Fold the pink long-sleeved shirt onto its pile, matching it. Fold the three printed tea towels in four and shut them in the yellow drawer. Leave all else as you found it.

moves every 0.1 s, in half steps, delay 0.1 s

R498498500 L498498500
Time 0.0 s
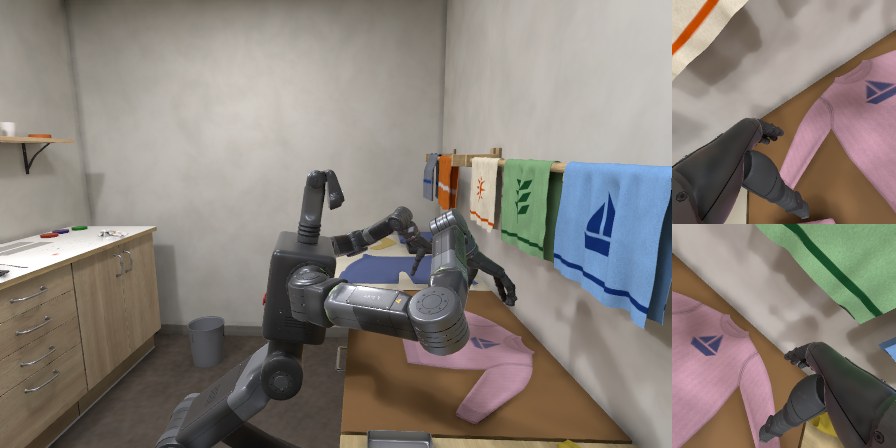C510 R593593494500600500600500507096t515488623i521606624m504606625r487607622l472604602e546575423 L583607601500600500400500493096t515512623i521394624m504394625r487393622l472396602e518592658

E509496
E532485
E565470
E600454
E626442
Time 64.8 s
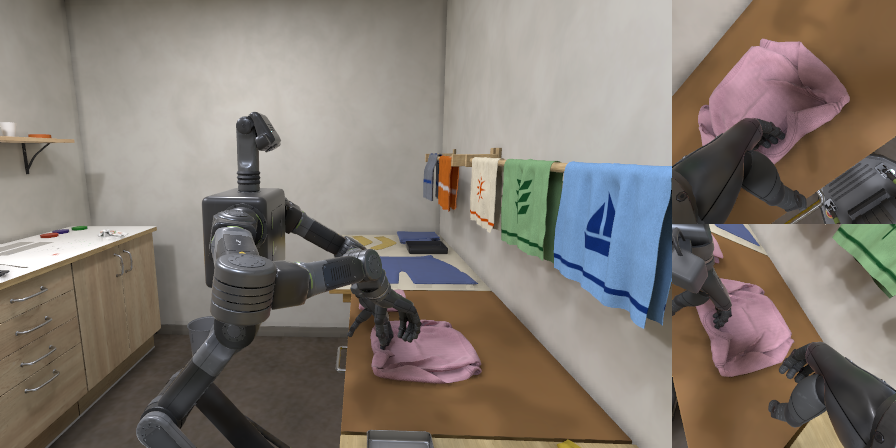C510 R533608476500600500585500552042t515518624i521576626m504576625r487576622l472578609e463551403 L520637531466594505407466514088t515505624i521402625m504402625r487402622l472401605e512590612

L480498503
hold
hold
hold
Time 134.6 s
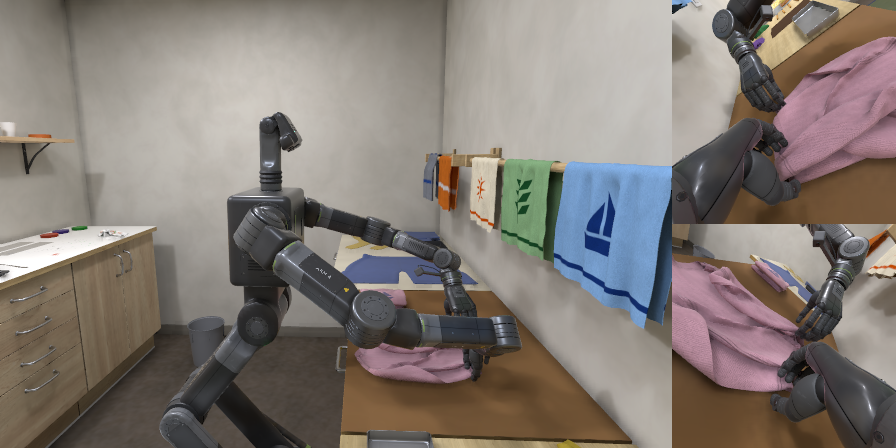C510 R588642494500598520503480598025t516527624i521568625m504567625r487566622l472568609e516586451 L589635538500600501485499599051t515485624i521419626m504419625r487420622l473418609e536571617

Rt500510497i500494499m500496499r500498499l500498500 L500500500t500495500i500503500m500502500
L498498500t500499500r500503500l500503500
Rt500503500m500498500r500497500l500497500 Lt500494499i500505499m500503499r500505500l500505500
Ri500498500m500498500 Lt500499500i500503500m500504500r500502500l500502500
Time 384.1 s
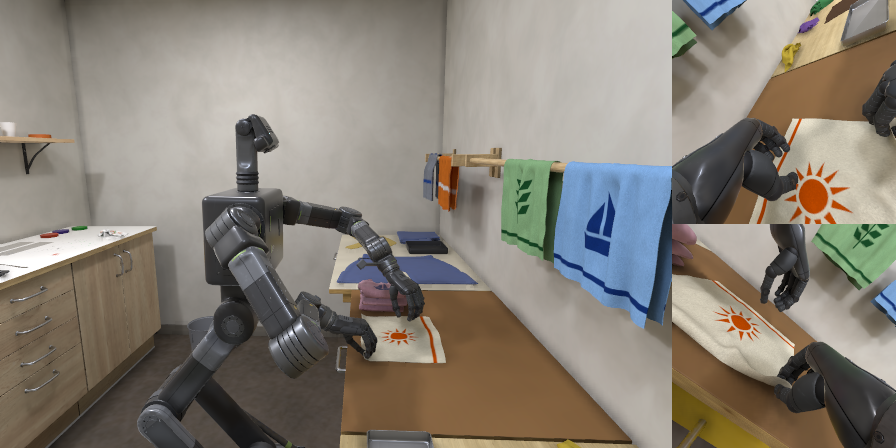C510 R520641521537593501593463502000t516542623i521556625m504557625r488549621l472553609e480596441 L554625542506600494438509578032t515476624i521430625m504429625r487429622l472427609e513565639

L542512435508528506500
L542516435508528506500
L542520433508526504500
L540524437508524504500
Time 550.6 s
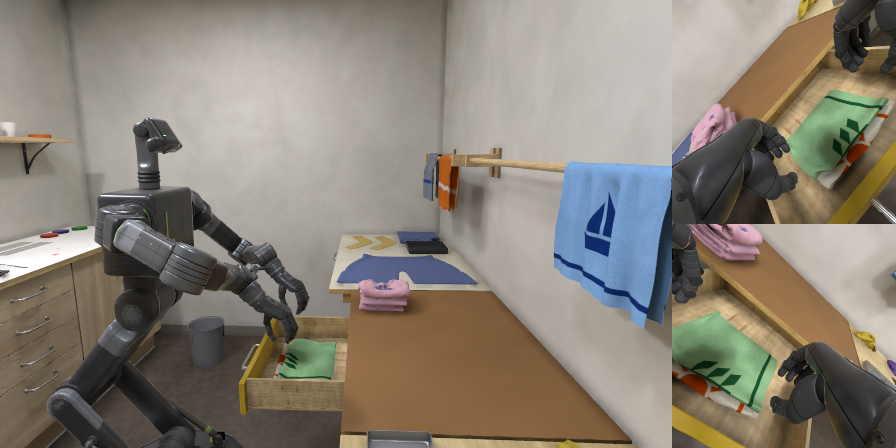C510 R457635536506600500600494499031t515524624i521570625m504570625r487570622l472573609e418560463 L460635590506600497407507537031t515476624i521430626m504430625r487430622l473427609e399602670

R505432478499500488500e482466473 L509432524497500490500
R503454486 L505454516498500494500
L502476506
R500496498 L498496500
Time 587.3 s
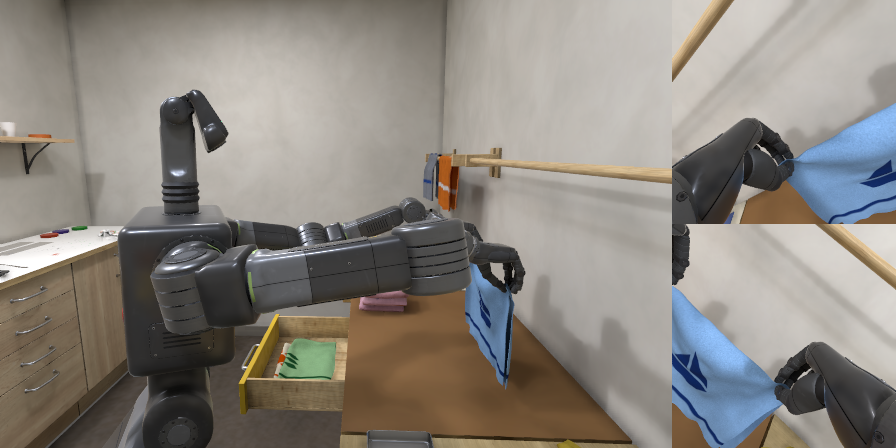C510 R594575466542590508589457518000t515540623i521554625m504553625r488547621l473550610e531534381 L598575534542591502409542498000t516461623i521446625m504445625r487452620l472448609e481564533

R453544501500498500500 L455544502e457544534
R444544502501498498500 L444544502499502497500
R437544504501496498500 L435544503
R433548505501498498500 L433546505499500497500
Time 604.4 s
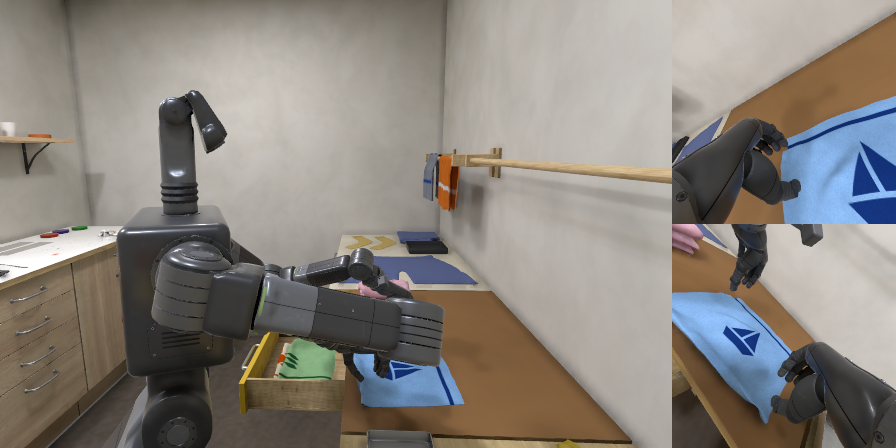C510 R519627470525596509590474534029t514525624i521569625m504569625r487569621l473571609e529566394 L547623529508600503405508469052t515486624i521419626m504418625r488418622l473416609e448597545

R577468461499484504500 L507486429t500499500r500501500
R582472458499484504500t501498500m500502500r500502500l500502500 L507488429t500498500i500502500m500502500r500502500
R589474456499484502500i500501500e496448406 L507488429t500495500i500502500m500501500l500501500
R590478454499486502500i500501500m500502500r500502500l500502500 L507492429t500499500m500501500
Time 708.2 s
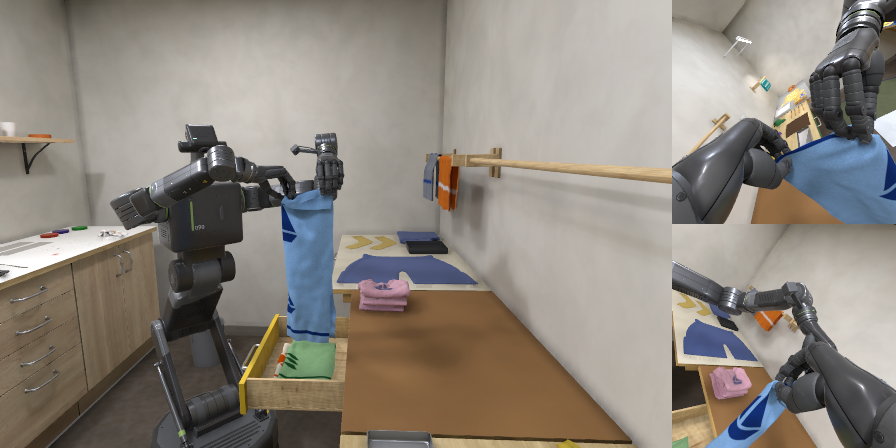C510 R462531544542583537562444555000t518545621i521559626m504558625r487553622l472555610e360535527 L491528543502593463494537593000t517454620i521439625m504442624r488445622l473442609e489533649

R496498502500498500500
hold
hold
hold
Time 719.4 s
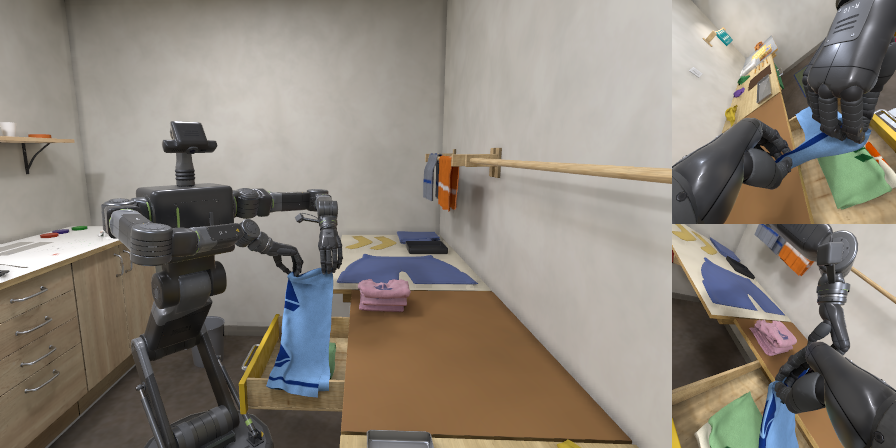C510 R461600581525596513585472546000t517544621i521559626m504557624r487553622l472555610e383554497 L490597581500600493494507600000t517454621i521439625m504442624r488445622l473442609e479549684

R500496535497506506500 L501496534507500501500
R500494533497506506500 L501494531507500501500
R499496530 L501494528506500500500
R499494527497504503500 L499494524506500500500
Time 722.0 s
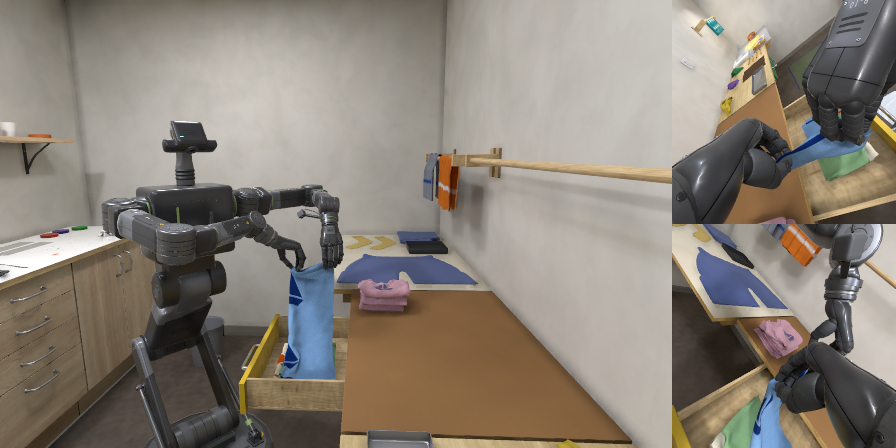C510 R462599593519598508589479540000t517544621i521559626m504557624r487553622l472555610e394557508 L491597593500600500494500600000t517454621i521439625m504442624r488445622l473442609e473545692

R500526506501506499500 L500526506499502499500
R500528506501506496500e498546511 L500530506497504500500
R499532504501508496500e492566514 L500534503496504499500
R499536501501508496500e486580517 L500540500496502499500
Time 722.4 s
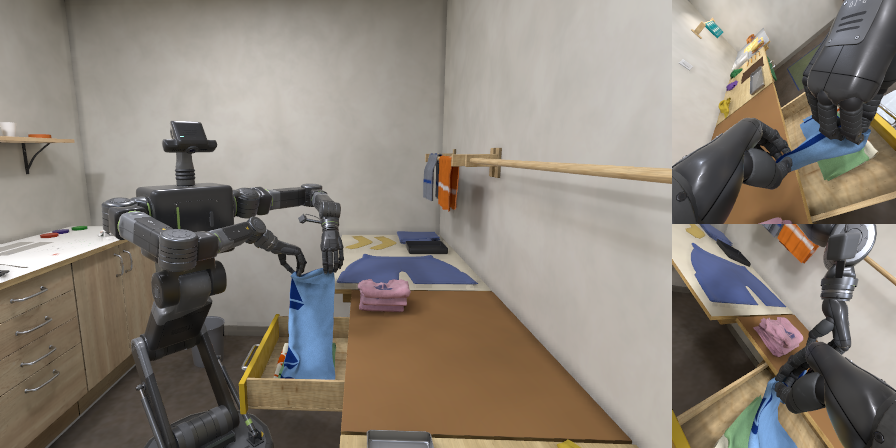C510 R463604595521597508590477537000t517544621i521559626m504557624r487553622l472555610e394563510 L491602594500600498496502600000t517454621i521439625m504442624r488445622l473442609e472545693

R497542497501512496500e481582518 L498546496496502499500
R497548492503516494500e478574518 L497550492494502500500
R497544486503518494500e474570516 L497546486494500500500
R495536482501518496500e471566516 L498538479494500500500
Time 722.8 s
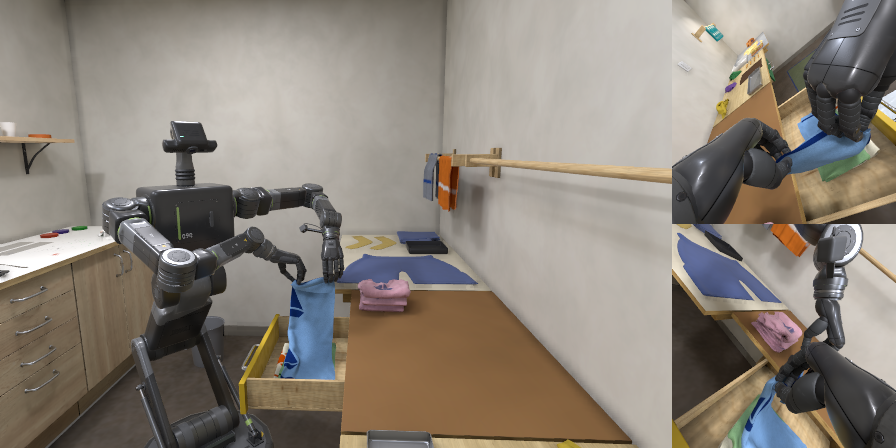C510 R463612595524597508592474530000t517544621i521559626m504557624r487553622l472555610e391578513 L491611593500600495498505600000t517454621i521439625m504443624r488445622l473442609e473546692

R495524470500516497500e472550507 L495528468494500500500
R496516461500514497500 L494518456493500499500
R496512449500514497500 L494514448493500499500
R494510448500514497500 L496514446493500499500
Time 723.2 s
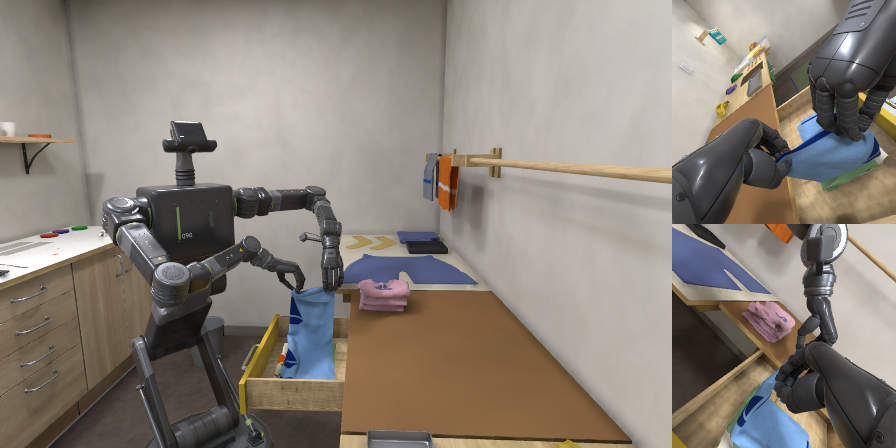C510 R462618589527596506594472519000t517544621i521559626m504558624r487553622l472555610e385587514 L491617588500600491498509600000t517454621i521439625m504443624r488445622l473442609e476549688

R494512448500514497500 L496514446
R496512452501512499500 L494516451496500499500
R496514455500510500500 L496516452
R496516455500508500500 L496516455496500499500
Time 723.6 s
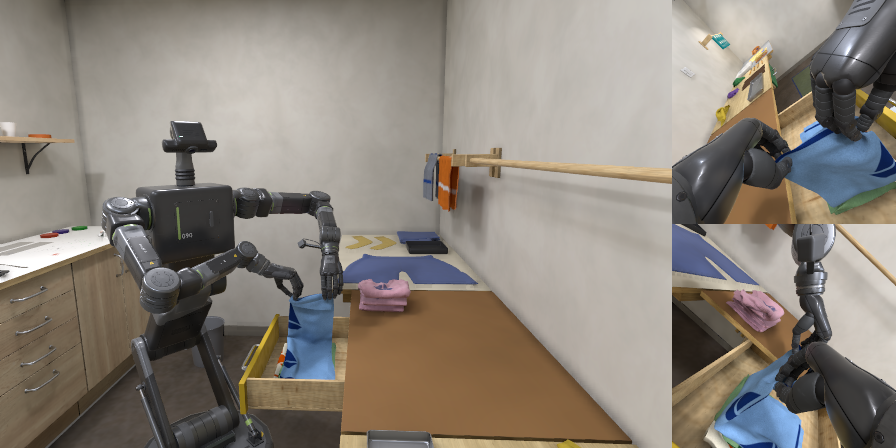C510 R462620580529596503595471511000t517544621i521559626m504558625r487553622l472555610e379590510 L491620578500599487498513599000t517454621i521439625m504443624r488445622l473442609e480554681

R496518455500508500500 L496516455e519518463
R496518455500508500500 L494518456497500500500
R494520456500508500500e478498482 L494520456497500500500
R495520459500506500500e478498482 L495524459
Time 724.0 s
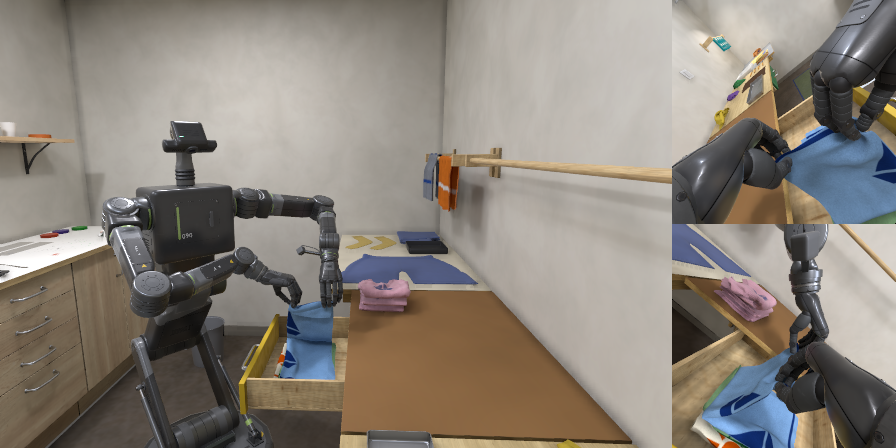C510 R461624571529596502595471506000t517544621i521559626m504558625r487553622l472555610e374591506 L490624569500599485498515599000t517454620i521439625m504443624r488445622l473442609e484558674

R495524459 L496528461
R496526461499504501500 L496528461
R496530461 L496530461
R496532463500504503500 L495532462
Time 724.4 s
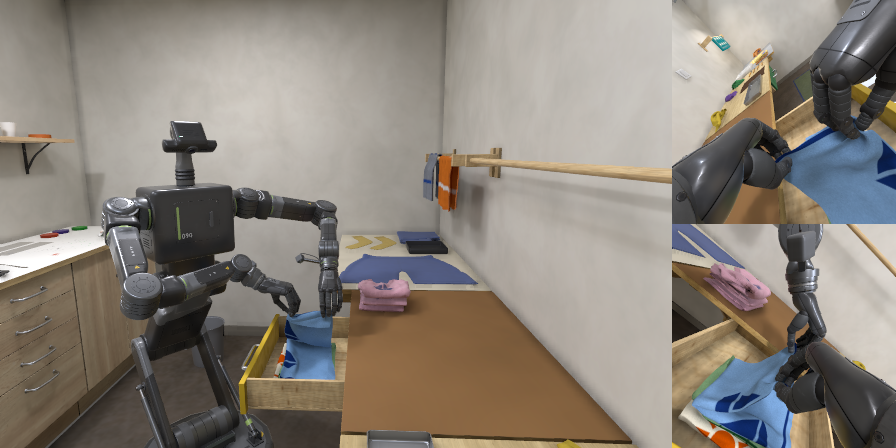C510 R461629564529596501596471503000t517544621i521559626m504558625r487553622l472555610e370591503 L490629562500599485498515599000t517454620i521439625m504443624r488445622l473442609e486563667

R495532465 L496534466
R496530466 L496534466
R495532465500502500500 L496534466
R495534468 L495536468501500499500
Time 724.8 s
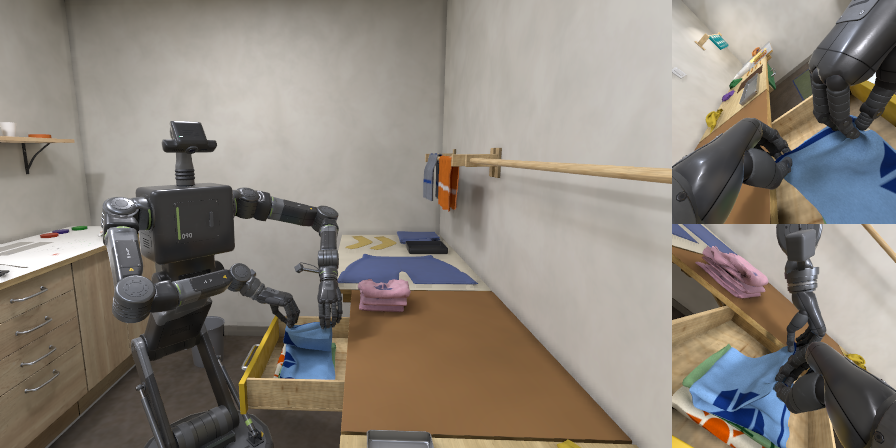C510 R460635557527596500596473501000t517544621i521559626m504558625r487553622l472555610e365592501 L489636555500599485498515599000t517454620i521439625m504443624r488445622l473442609e488568660

R496536469 L496538469
R496536469500500503500 L496538469504500498500
R496536472e491498495 L496538472
R495536473 L495538473504500498500
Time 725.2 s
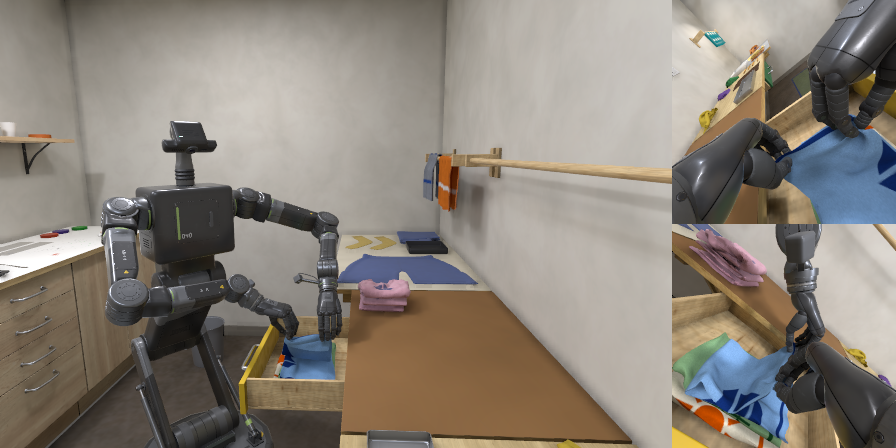C510 R460642551527596500596473501000t517544621i521559626m504558625r487553622l472555610e362594501 L489643549500599486498514599000t517454620i521439625m504443624r488445622l473442609e488573653

R496536475 L496538475504498498500
R496534477499500501500 L495536476506500500500
R495530482 L497534480
R495526485500500503500 L498530484503500500500
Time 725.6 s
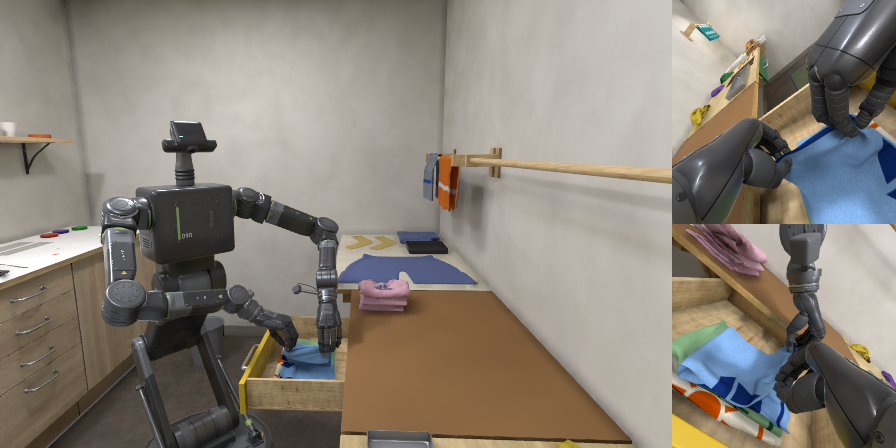C510 R460649546526597500597474501000t517544621i521559626m504558625r487553622l472555610e360594500 L488651544500599489497511599000t517454621i521439625m504443624r488445622l473442609e487578646

R497524486 L498528487504498498500
R500520489 L498524487
R498518493 L497518489503500500500
R498514493 L497514492
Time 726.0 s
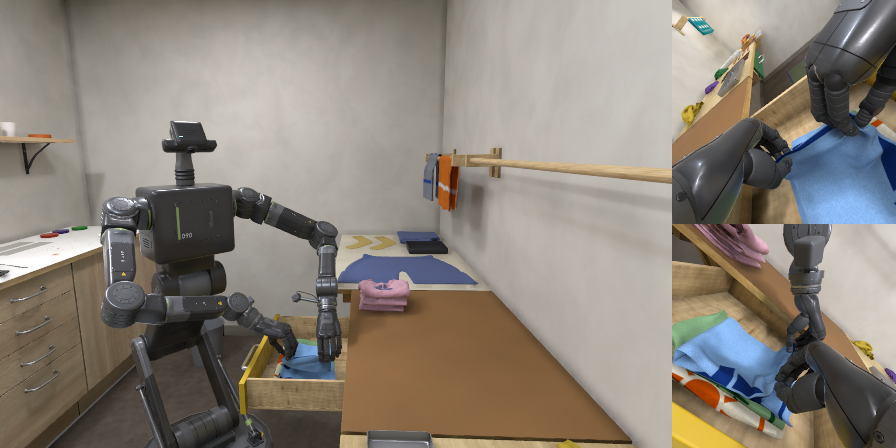C510 R459655543524597500597476501000t517544621i521559626m504558625r487553622l472555610e359595501 L488657541500600492497508600000t517454621i521439625m504443624r488445622l473442609e486581641

hold
L497502500501500499500
R497498500
L497498500
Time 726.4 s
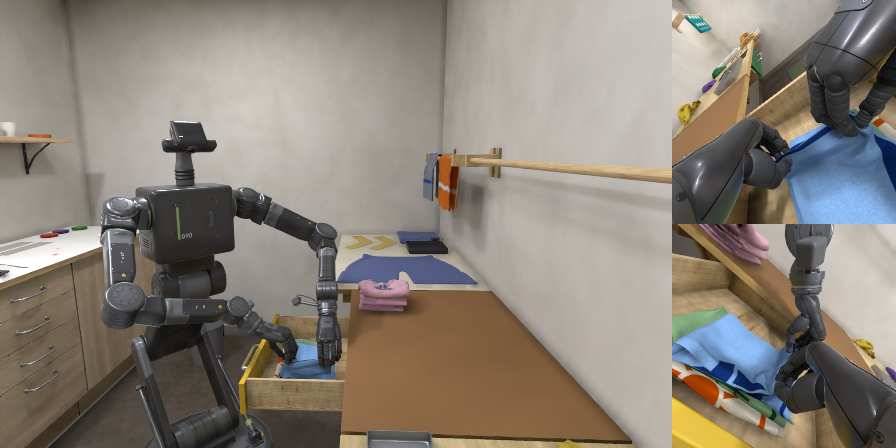C510 R459657542524597500597476501000t517544621i521559626m504558625r487553622l472555610e359596501 L488659540500600493497507600000t517454621i521439625m504443624r488445622l473442609e486582639

hold
R497498497 L498498496
R497500494500500503500 L498498493500502500500
R497500489 L498498490
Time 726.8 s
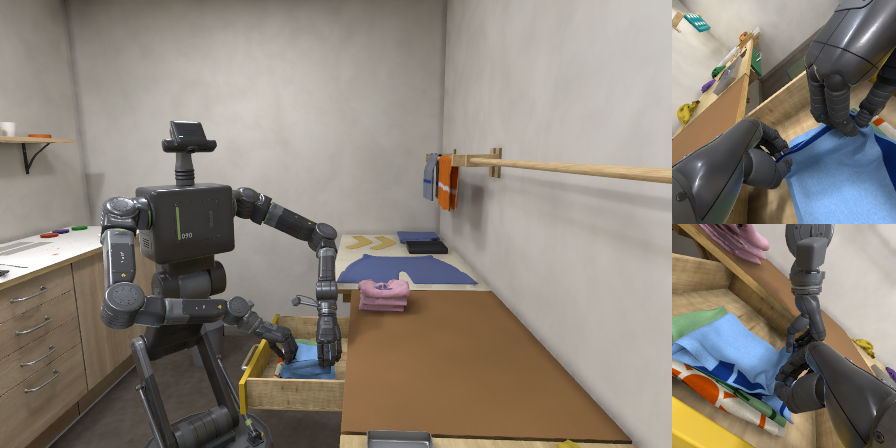C510 R459657542524597500597476501000t517544621i521559626m504558625r487553622l472555610e359596501 L488660540500600493497507600000t517454621i521439625m504443624r488445622l473442609e486582639

R498500487499502504500 L498500487503502500500
R497500486499502504500 L500500486503502500500
R497500486500502506500 L498500484501504499500e504494479
R495500485 L500500486
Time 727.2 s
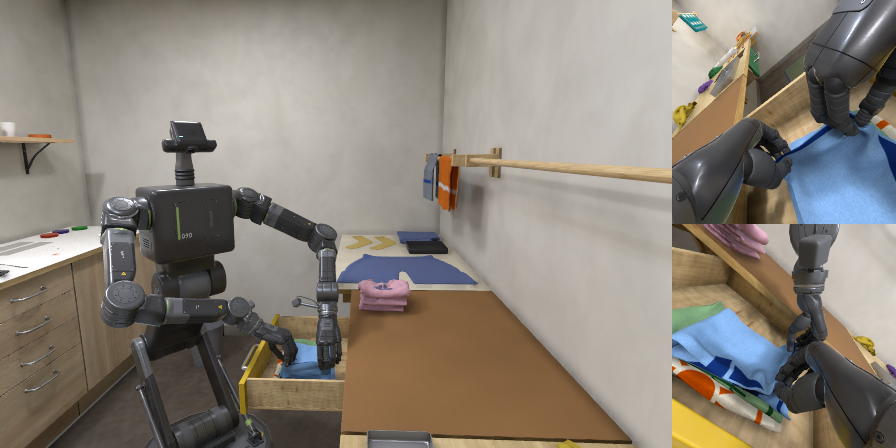C510 R459657539521598500598479500000t517544621i521559626m504558625r487553622l472555610e359594500 L488660537500600494499506600000t517454621i521439625m504443624r488445622l473442609e486582635

R495500487500502503500 L498500487500504500500
R495500490500502503500 L500498492
hold
R499498499
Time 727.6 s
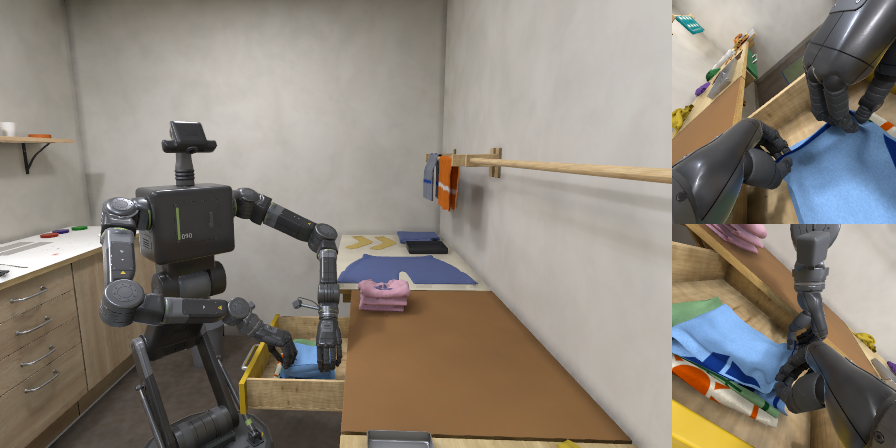C510 R459658537519598500598481499000t517544621i521559626m504558625r487553622l472555610e359594499 L488660535500600494501506600000t517454621i521439625m504443624r488445622l473442609e486581633

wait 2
L497498500
hold
Rt500509497i499490497
R497498500500500506500t500507498i499491497m500497499 L497498500501500499500
R496498499500500508500t499506498i499492497e515480492 L499500499503500500500t500491497i499511497
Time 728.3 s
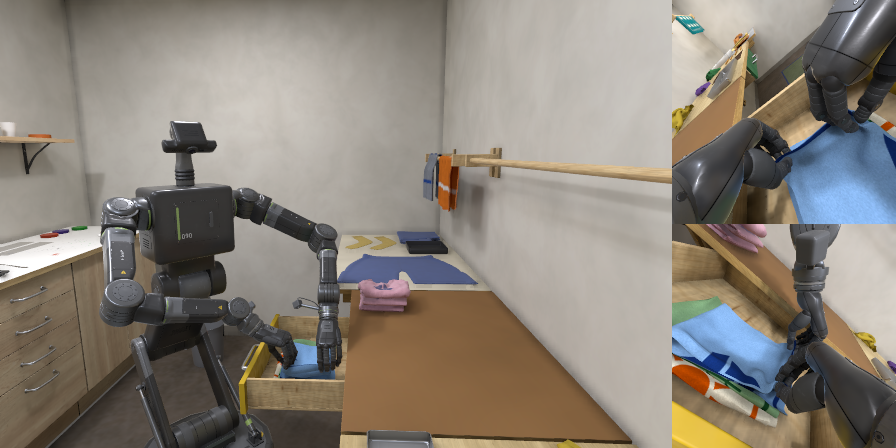C510 R459658537519598500598481499000t517544622i521559626m504558625r487553622l472555610e360593499 L488660535500600494501506600000t517454621i521439625m504443624r488445622l473442609e486582633

R496496499500500508500t499500500i499496498m500499500r500503500l500503500 L498500496t499499500i499507499m500501500r500498500l500498500
R494496500500500508500t498490502i500502499m500503500r500508500l499508500 Lt498511503i500501500m500496501r500494500l500494500
R494496500500500508500t499488502i500503500m500504500r500509500l500508500 L497498494t498514503i500498500m500495501r500493500l500494500
R494496500499500510500t499487502i500505500m500505500r500507500l500507500 L497498494501500499500t498516503i500495500m500494500r500493500l500494500
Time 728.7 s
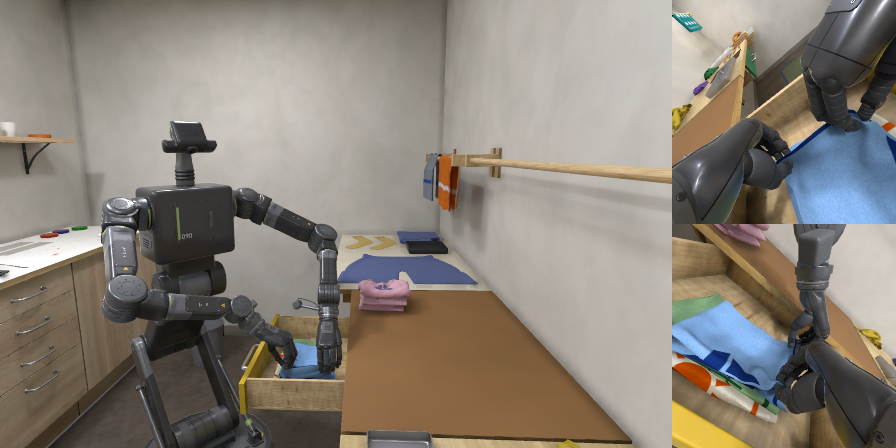C510 R458658537513599500599487499005t515539623i521559625m504559625r487558621l472560610e362590498 L488661535500600496501504600003t516459622i521441625m504441625r488441622l473438609e486582632

R494496497499500510500i500505501m500504501r500505500l501505500 L497498492m500496500r500495500l500496500
R494496497500500511500i500504500m500503500r500504500l500504500 L497498492503500500500i500496500m500497500r500496500l500496500
R493496499502500513500m500502500 L498498490506500500500i500498500m500498500
R493496499502500513500l500502500 L497496486506500500500t500501500i500498500m500498500r500498500l500498500
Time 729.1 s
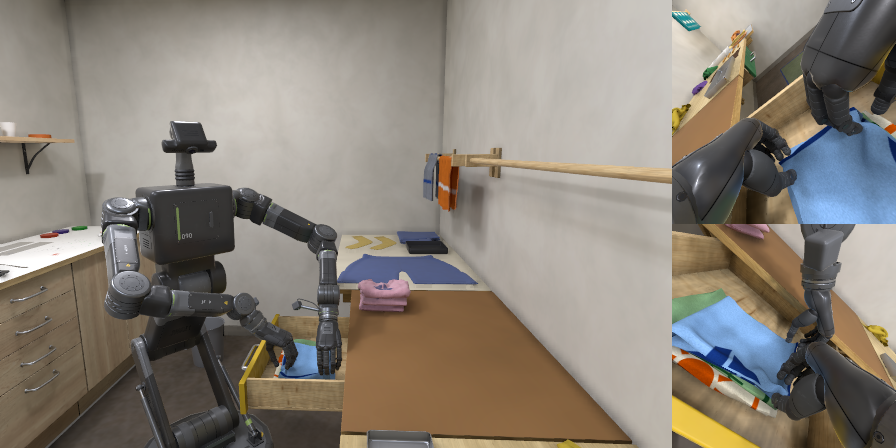C510 R457657537505600500600495499021t515529625i521565625m504565625r487565621l472567610e366587497 L488661533500600498501502600022t515472625i521435625m504435625r488434622l473432609e486582629

R490496499500500514500m500501500 L497496483506500500500
R489496498500500514500t500499500i500501500m500501500r500501500 L497496483506500500500t500502500i500498500m500498500r500498500l500498500
R490492499500498514500 L497496480507500498500
R491492497500500514500t500499500i500501500m500501500l500501500 L497498480507500498500t500502500i500498500m500498500r500498500l500498500
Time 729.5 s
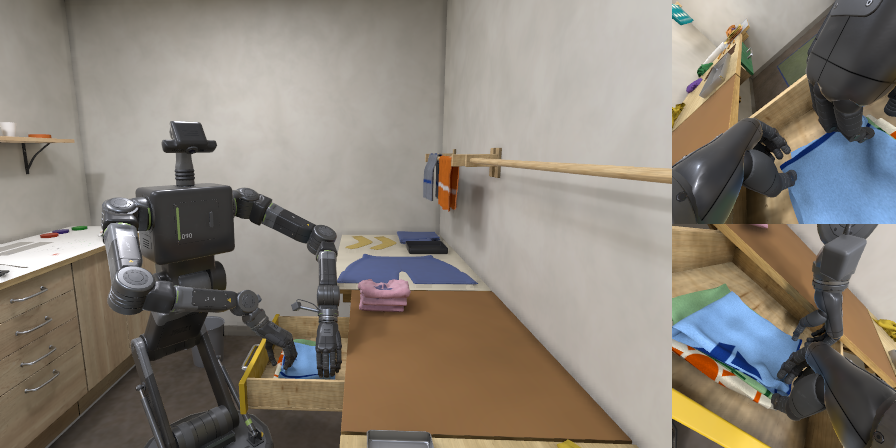C510 R455657536497600500600503499022t515528625i521566625m504566625r487566622l472568610e368584497 L488661530500600501501499600025t515473625i521433625m504433625r488433622l473431609e485582626

R494492497500500514500 L495498482507500498500
R497490497500500511500t500499500i500501500m500501500r500501500l500501500 L495494485506500500500
R497484497 L497488486
R498478496499500499500t500498500i500502500m500502500r500502500l500502500 L497482486500500500500
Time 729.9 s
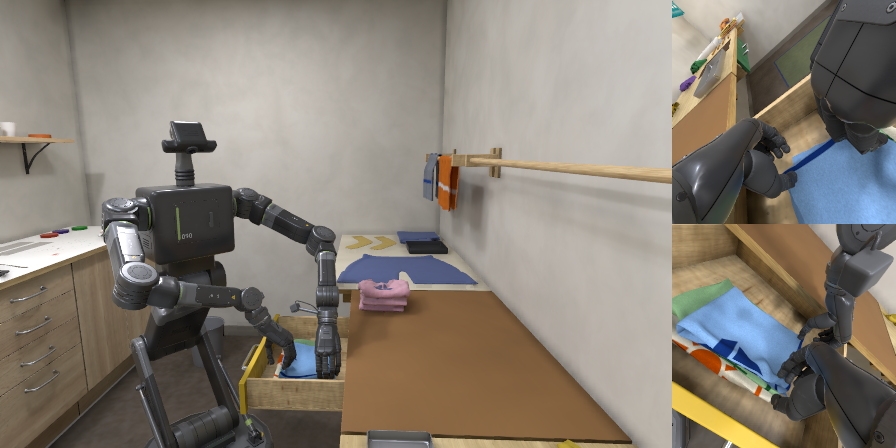C510 R454656536488599500599512499024t515527625i521567625m504567625r487567622l472569610e371581497 L488661527500600505501495600028t515474625i521432625m504432625r488431622l473429609e484581621

R496472496i500501500r500501500e495482490 L497474489497500500500
R496466496498500496500i500501500r500501500e495480487 L495466490
R497462494501500496500e494478486 L496460493
R496462493500500494500t500499500i500501500m500501500r500501500l500501500 L494460497497498500500t500501500m500499500l499499500
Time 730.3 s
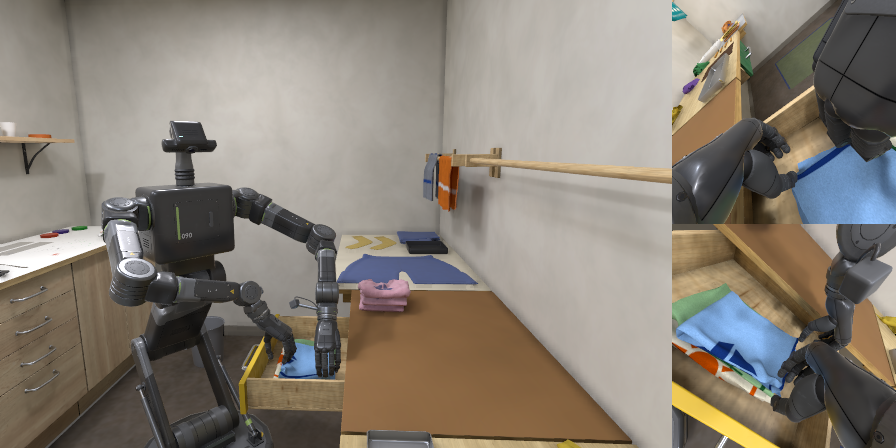C510 R454651535490600500600510499027t515526625i521568625m504568625r487569622l472571610e370578495 L488656525500600504501496600028t515474625i521432625m504432625r488431622l473429609e485580620

R495460490500500492500 L496458502493494499500
R493458487500500489500 L495458506492492500500
R491456483500500489500 L495454509492492500500
R489452479500500489500t501499500i500501500r500501500l500501500 L495450511492494500500t501501500i500499500r500499500l500499500
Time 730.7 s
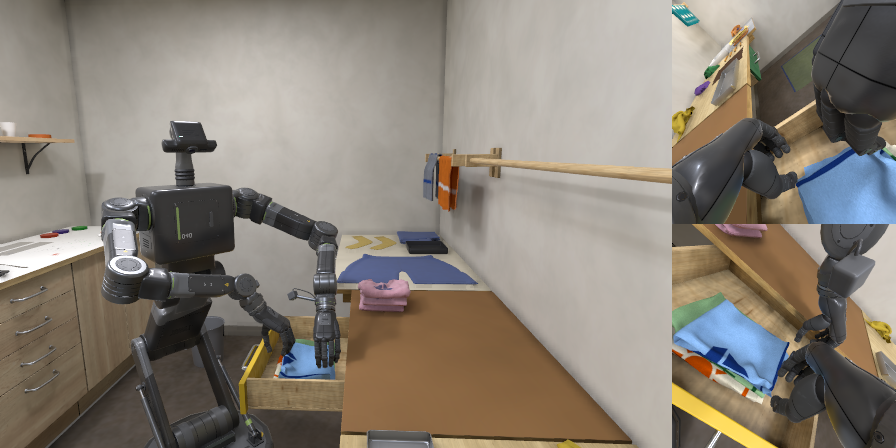C510 R454643533496600500600504499029t514525625i521569625m504569625r487569622l472571610e367575492 L487648525500600500497500600029t514475625i521431625m504431625r488431622l472428609e487577623

R487450476500500489500 L495446514491492497500
R485448472500500489500t500499500m500501500 L495444517491492497500i500499500m500499500r500499500
R484446471500500489500 L495440520492492500500
R482442467500500489500e460468476 L496438524492492500500
